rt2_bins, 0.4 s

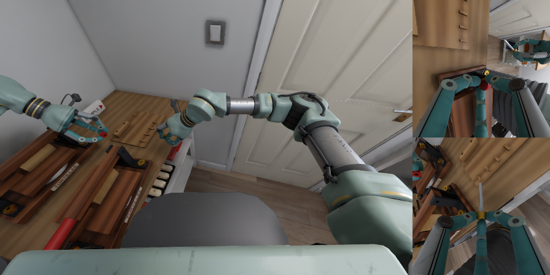R 458 155 128, 12 64 -76, 7 -77 -64, 10, tips 0 -17 146, 15 9 146, -3 3 140. L 447 384 172, 6 -66 -75, 36 -68 63, 14, tips 0 17 147, 9 -5 143, -15 -10 146. Base. Camera 103 2 555, 64 -1 -77, -1 -100 0

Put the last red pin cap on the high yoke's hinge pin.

0 94 152 125 101 71 209 255 128 128 128 129 128 129 128 128 128 109 140 97 137 200 177 255 128 128 128 128 128 128 127 129 128 128 128 128
